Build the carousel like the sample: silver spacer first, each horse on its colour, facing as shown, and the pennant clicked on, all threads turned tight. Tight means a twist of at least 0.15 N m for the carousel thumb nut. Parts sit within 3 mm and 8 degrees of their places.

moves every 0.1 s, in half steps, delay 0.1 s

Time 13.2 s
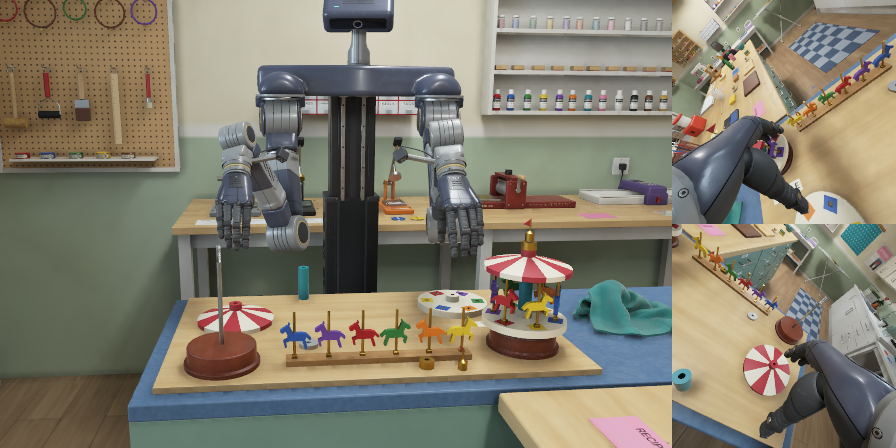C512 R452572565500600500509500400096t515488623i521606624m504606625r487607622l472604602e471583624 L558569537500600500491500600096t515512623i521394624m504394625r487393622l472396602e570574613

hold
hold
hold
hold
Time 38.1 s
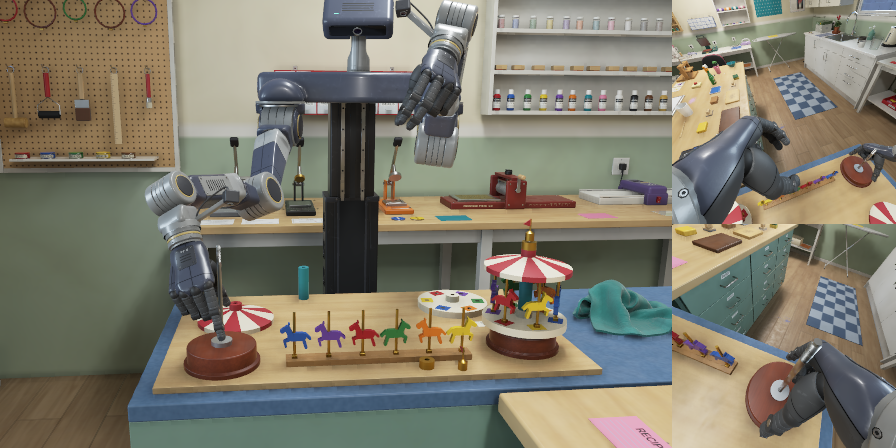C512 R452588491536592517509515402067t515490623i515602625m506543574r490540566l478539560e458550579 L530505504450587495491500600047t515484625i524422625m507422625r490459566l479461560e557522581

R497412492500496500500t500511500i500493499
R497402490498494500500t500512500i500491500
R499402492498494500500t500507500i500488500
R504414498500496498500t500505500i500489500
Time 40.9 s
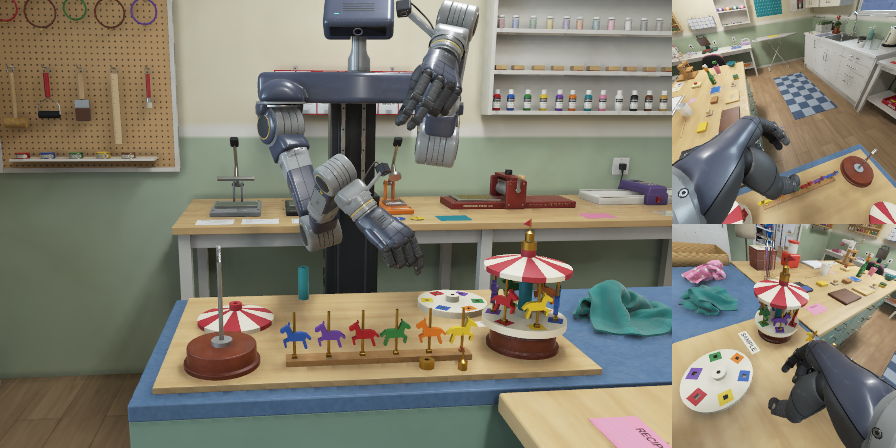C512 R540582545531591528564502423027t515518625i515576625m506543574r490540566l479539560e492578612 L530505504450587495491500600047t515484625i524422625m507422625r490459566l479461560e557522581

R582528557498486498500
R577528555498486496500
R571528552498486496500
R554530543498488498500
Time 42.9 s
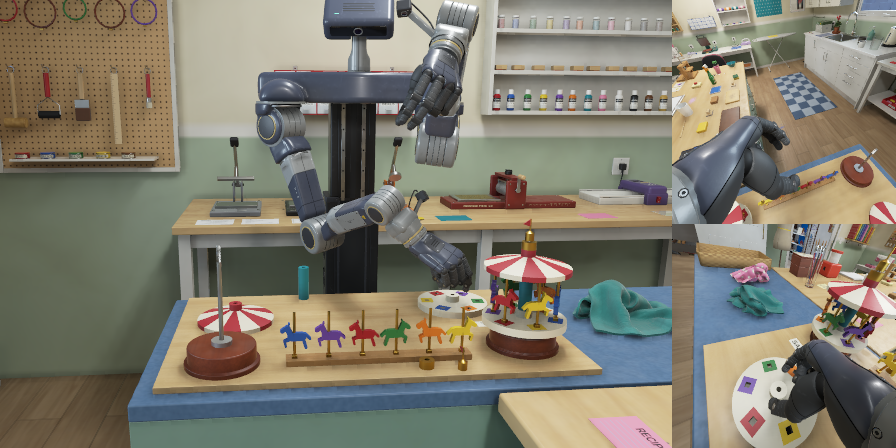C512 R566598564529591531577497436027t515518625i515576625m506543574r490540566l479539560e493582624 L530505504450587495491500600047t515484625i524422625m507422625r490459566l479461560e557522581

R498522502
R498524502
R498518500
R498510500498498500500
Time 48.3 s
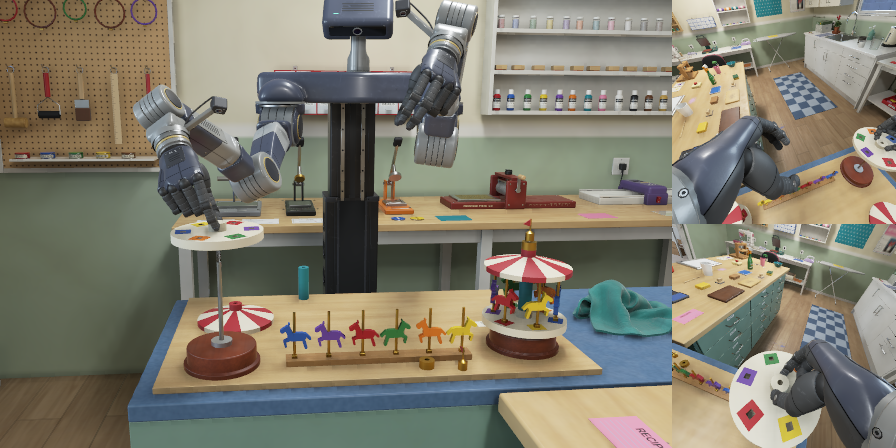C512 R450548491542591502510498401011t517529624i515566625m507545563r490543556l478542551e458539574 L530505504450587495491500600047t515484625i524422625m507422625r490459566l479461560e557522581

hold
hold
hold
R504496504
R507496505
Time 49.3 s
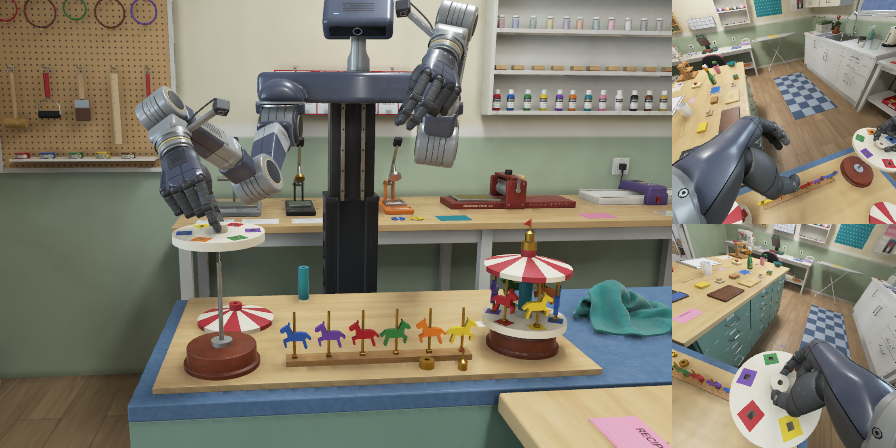C512 R451548492542591502510497401011t516529624i515566625m507545563r490543556l478542551e458540575 L530505504450587495491500600047t515484625i524422625m507422625r490459566l479461560e557522581

R498508504
R500508504t500519494
R502508504
R502508504
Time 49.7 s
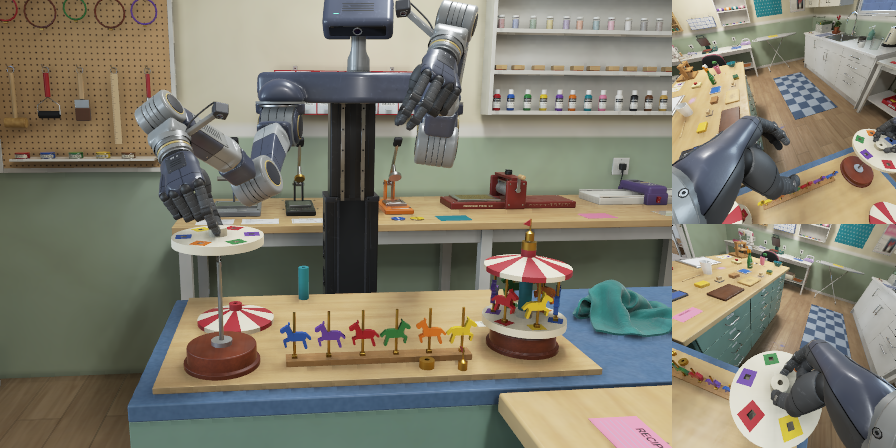C512 R451549492542591502510497401011t516529624i515566625m507545563r490543556l478542551e458541575 L530505504450587495491500600047t515484625i524422625m507422625r490459566l479461560e557522581

R502508502
R502506502
R502508504
R502508504
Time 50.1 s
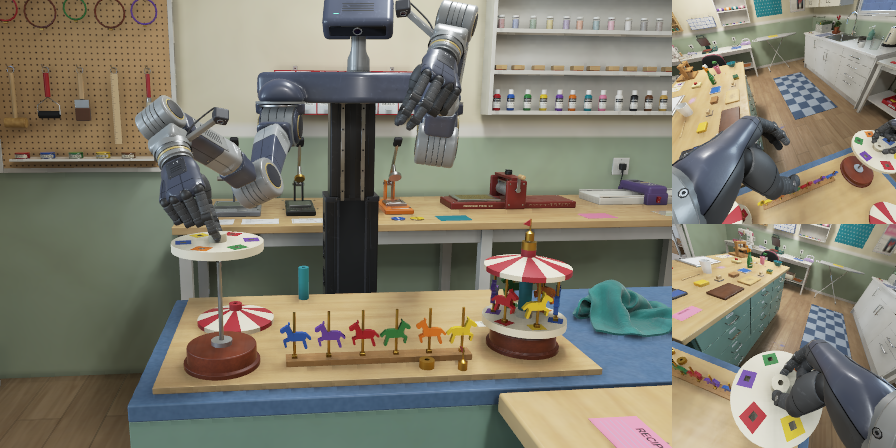C512 R451552492542591502510497401011t515529624i515566625m507545563r490543556l478542551e458543576 L530505504450587495491500600047t515484625i524422625m507422625r490459566l479461560e557522581

R502508504
R502508504
R502508504
R502506504
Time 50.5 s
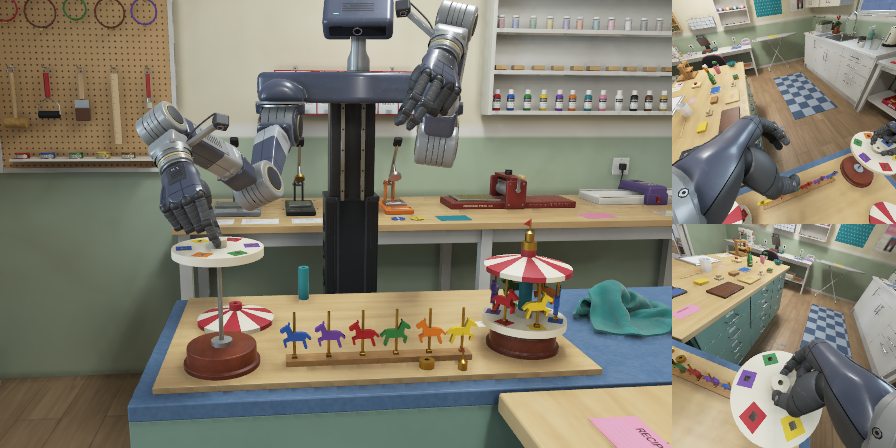C512 R451554492542591502510497401011t515529624i515566625m507545563r490543556l478542551e459544576 L530505504450587495491500600047t515484625i524422625m507422625r490459566l479461560e557522581

R500504504
hold
hold
R502500502
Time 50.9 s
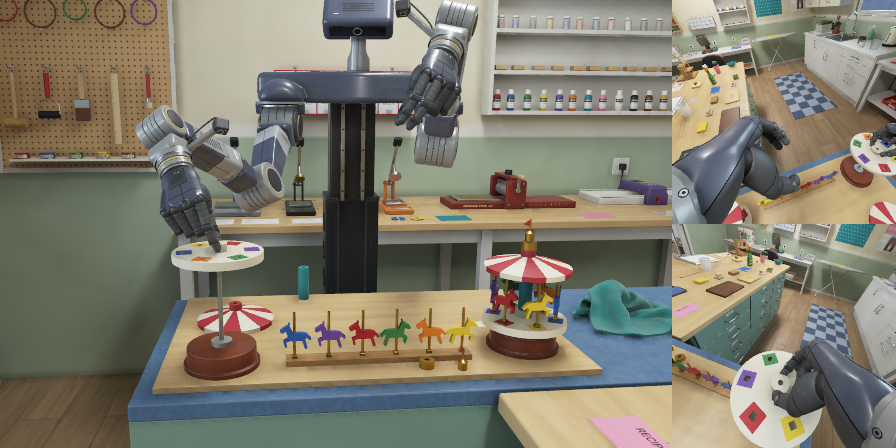C512 R451556492542591502510497401011t515529624i515566625m507545563r490543556l478542551e459545577 L530505504450587495491500600047t515484625i524422625m507422625r490459566l479461560e557522581

R502520502
R502544504
R502560504
R502566502
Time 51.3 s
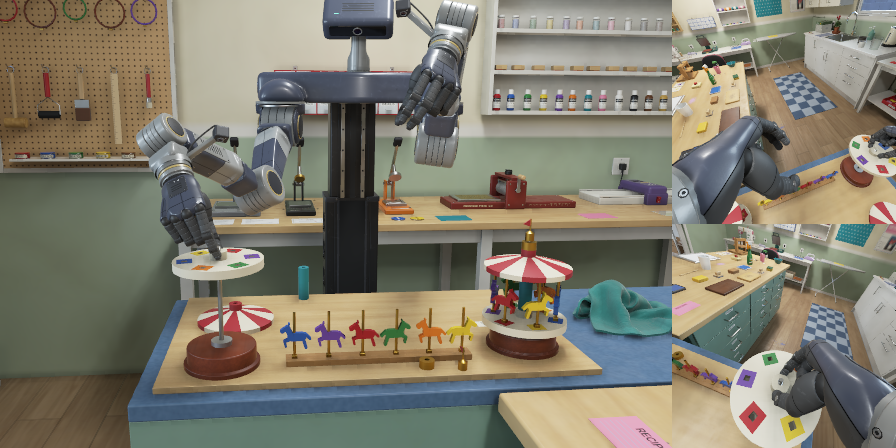C512 R451561492542591502510497401011t515529624i515566625m507545563r490543556l478542551e459548578 L530505504450587495491500600047t515484625i524422625m507422625r490459566l479461560e557522581

R502568504
R502568504
R502568504
R502566504
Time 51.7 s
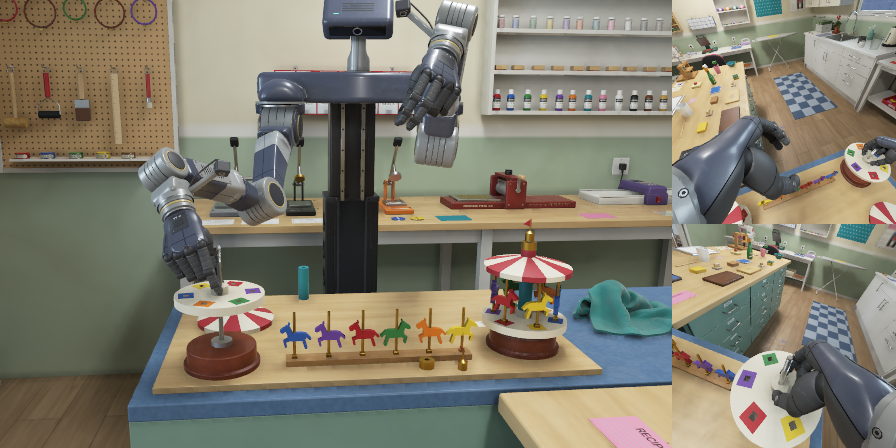C512 R451574492542591502510497401011t514529624i515566625m507545563r490543556l478542551e460555581 L530505503450587495491500600047t515484625i524422625m507422625r490459566l479461560e557522581

R502554502
R502540502
R502528504
R502518504t503519494
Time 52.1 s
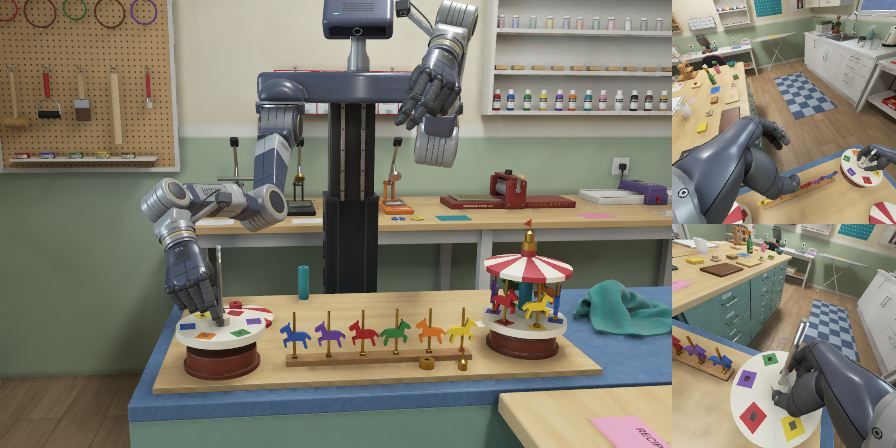C512 R451589492542591502510497401011t514529624i515566625m507545563r490543556l478542551e460558584 L530505504450587495491500600047t515484625i524422625m507422625r490459566l479461560e557522581

R502508502
hold
R502498504
hold
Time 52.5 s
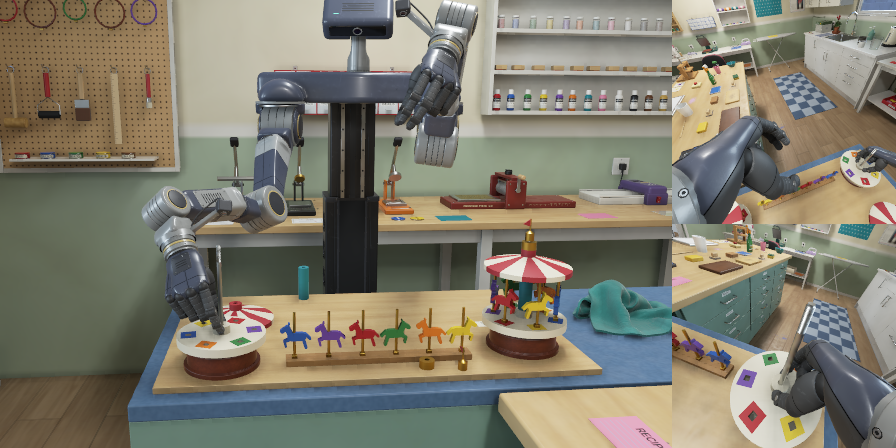C512 R451592492542591501510497401011t515529624i515566625m507545563r490543556l478542551e460559584 L530505504450587495491500600047t515484625i524422625m507422625r490459566l479461560e557522581

Rt502514496i502485496
Rt501505499i501495499
Rt500499500i500501500
Rt500498500i500502500
Rt500497500i500503500
Rt500496500i500504500
Rt500491500i500507500m500499505r500498504l500498504
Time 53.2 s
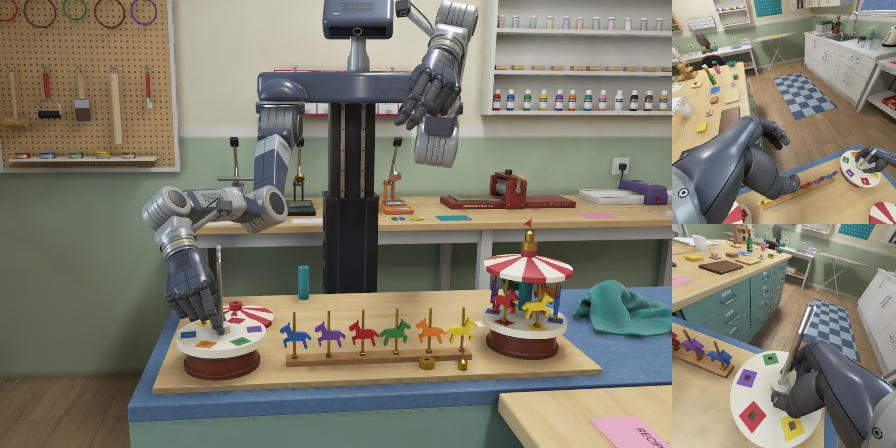C512 R451592492542591502510497401015t515527624i515569625m507545563r490543556l478542551e460559584 L530505504450587495491500600047t515484625i524422625m507422625r490459566l479461560e557522581

Ri500505500m500498507r500499504l500499503
Rt500495500m500499507r500498507l501498505
Rm500500506l501500503
Rr500500504l500500503
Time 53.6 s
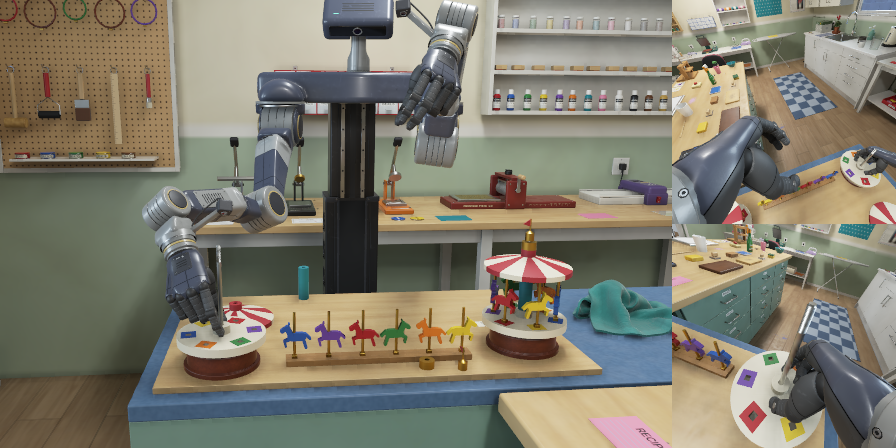C512 R451592492542591502510497401025t515519624i515575625m507543569r490541559l478540554e460559584 L530505504450587495491500600047t515484625i524422625m507422625r490459566l479461560e557522581

Rm500501503r500500502l500500502
Rr500500502
R500488502r500500502l501500501
R502478502l501500501
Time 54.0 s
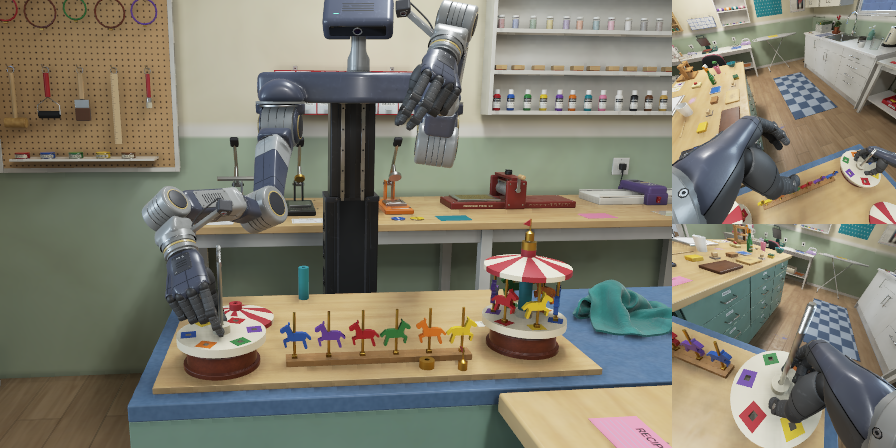C512 R451592492542591502510497401026t515518624i515575625m507544574r490540565l478540558e460559584 L530505504450587495491500600047t515484625i524422625m507422625r490459566l479461560e557522581

R502472504
R502470504l500499501
R502470502
R502472502e505484489
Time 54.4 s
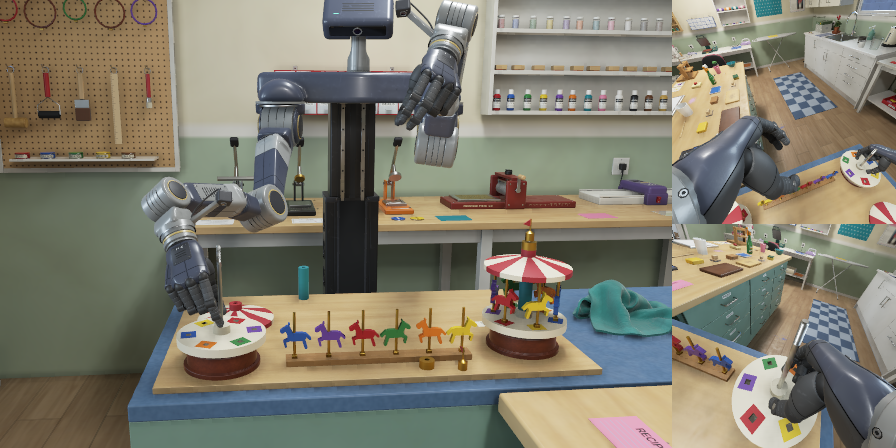C512 R451587492542591502510497401026t515518624i515575625m507544574r490540566l479539559e460558584 L530505504450587495491500600047t515484625i524422625m507422625r490459566l479461560e557522581

R500480502
R502492504
hold
hold
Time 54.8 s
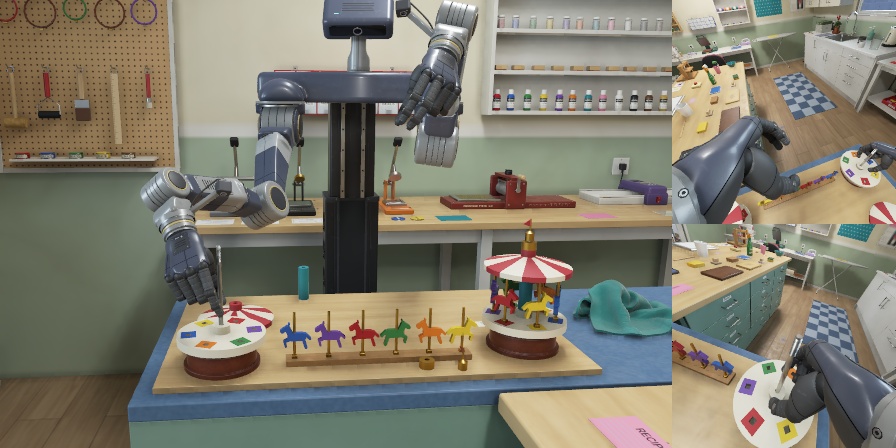C512 R451583492542591502510497401026t515518624i515575625m507544574r490540566l478539560e461556583 L530505504450587495491500600047t515484625i524422625m507422625r490459566l479461560e557522581

hold
Rt500497501i500505501m499499504
Rt500488502i503515502m499505523
Rt500478500i505522500m498524542
Rt500476498i506523498m496554543
